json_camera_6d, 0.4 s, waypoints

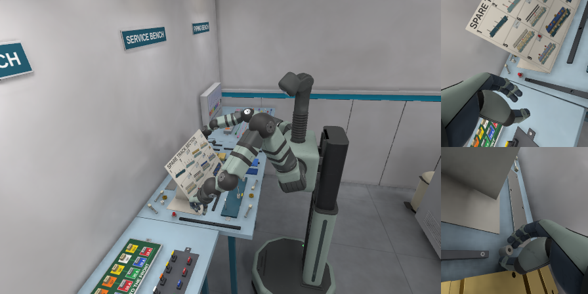R -151 83 1581, 6 88 48, -82 32 -48, 25, tips 13 20 105, 20 59 105, 5 58 105, -8 34 56. L -81 262 977, 6 87 48, 76 28 -59, 23, tips 12 -22 105, 20 -57 105, 6 -57 105, -9 -34 55. Base. Camera 842, -6 -88 -48
{"right": {"position": [-0.151, 0.083, 1.581], "rotation": [0.576, 0.358, -0.735, -0.815, 0.319, -0.483], "gripper": 0.025, "thumb": [0.013, 0.020, 0.105], "index": [0.020, 0.059, 0.105], "middle": [0.005, 0.058, 0.105], "ring": [-0.008, 0.034, 0.056]}, "left": {"position": [-0.081, 0.262, 0.977], "rotation": [0.652, -0.399, 0.645, 0.756, 0.276, -0.593], "gripper": 0.023, "thumb": [0.012, -0.022, 0.105], "index": [0.020, -0.057, 0.105], "middle": [0.006, -0.057, 0.105], "ring": [-0.009, -0.034, 0.055]}, "base": [0.000, 0.000, 0.000]}

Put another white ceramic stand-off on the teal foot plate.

{"right": {"position": [-0.151, 0.089, 1.585], "rotation": [0.576, 0.365, -0.731, -0.815, 0.322, -0.482], "gripper": 0.025, "thumb": [0.013, 0.022, 0.105], "index": [0.020, 0.059, 0.105], "middle": [0.005, 0.057, 0.105], "ring": [-0.008, 0.033, 0.056]}, "left": {"position": [-0.081, 0.263, 0.977], "rotation": [0.652, -0.399, 0.645, 0.756, 0.276, -0.593], "gripper": 0.022, "thumb": [0.012, -0.021, 0.105], "index": [0.020, -0.057, 0.105], "middle": [0.006, -0.057, 0.105], "ring": [-0.009, -0.034, 0.055]}, "base": [0.000, 0.000, 0.000]}
